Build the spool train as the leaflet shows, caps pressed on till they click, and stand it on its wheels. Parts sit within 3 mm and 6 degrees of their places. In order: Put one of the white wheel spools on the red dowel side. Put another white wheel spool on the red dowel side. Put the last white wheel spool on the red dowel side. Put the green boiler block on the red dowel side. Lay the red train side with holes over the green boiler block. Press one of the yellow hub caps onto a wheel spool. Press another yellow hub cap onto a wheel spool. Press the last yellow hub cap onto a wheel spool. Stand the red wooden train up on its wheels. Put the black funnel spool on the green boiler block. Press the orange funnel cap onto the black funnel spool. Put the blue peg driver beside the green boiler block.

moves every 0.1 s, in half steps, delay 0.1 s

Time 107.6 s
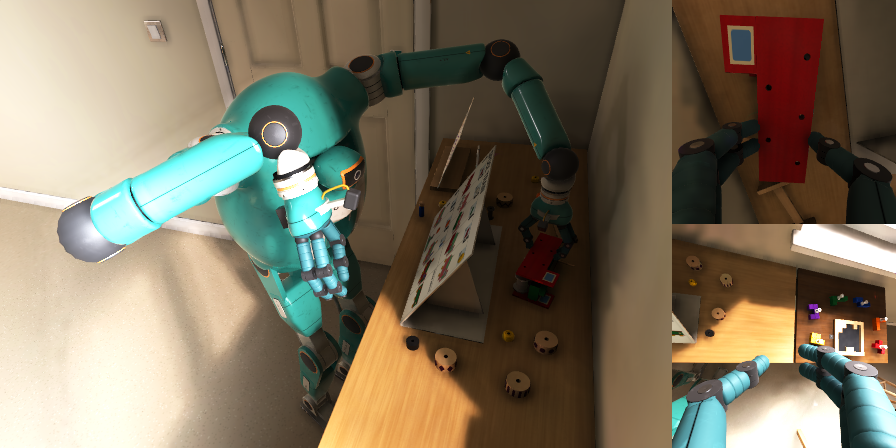C538 R488624379527590466474473407031t500475645i512524646m488524647e403597385 L607704473501600496419503558050t500534645i512467646m488467646e585610538

L500508500
L500508500500500500500
L500510500
L500510500
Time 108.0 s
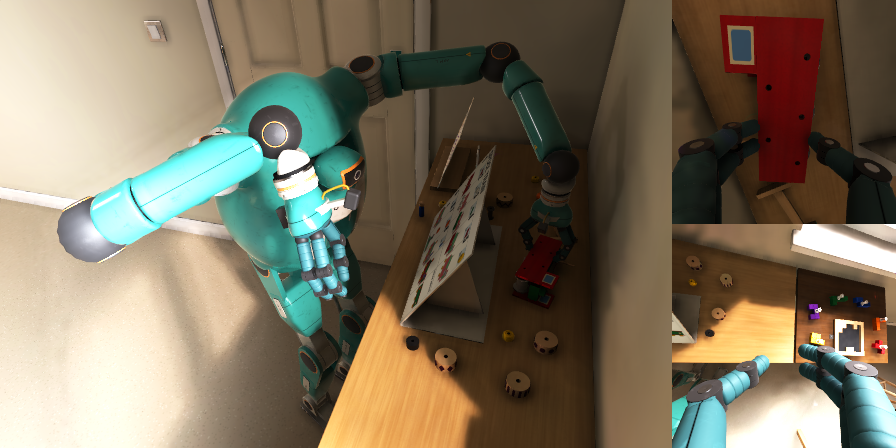C538 R488624379527590466474473407031t500475645i512524646m488524647e403597385 L607706473500600496419502559050t500534645i512467646m488467646e585612537

L500510500
L500508500
L500510500
L500508500
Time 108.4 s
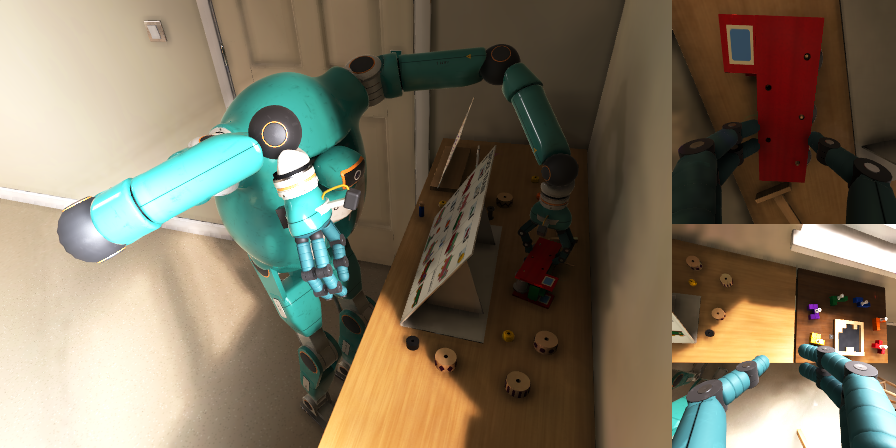C538 R488624379527590466474473407031t500475645i512524646m488524647e403597385 L607708474500600496419502558050t500534645i512467646m488467647e585613537

hold
hold
Lt500483496i500513498m500513498
Lt500494499i500505500m500505500
Lt500501500i500499500m500499500
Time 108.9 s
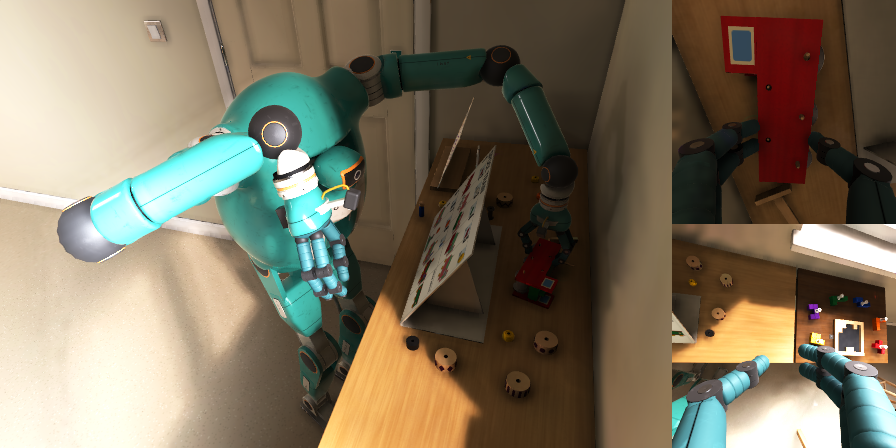C538 R488624379527590466474473407031t500475645i512524646m488524647e403597385 L607709474500600496419503558050t500534645i512466646m488467647e585613536

Lt500502500i500498500m500498500
Lt500503500i500497500m500497500
Lt500504500i500496500m500496500
Lt500508500i500493500m500493500
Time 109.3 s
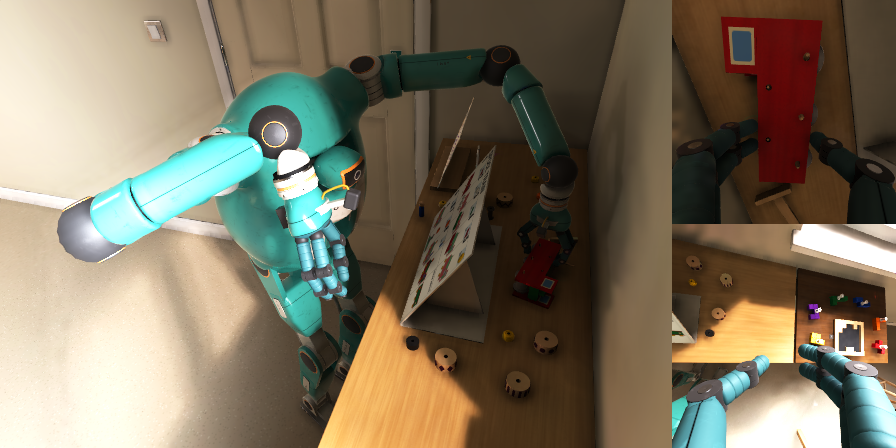C538 R488624379527590466474473407031t500475645i512524646m488524647e403597385 L607709474500600496419503559056t500537645i512464647m488464647e585613536

hold
Lt500504500
hold
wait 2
L500476500t500491500i500508500m500508500
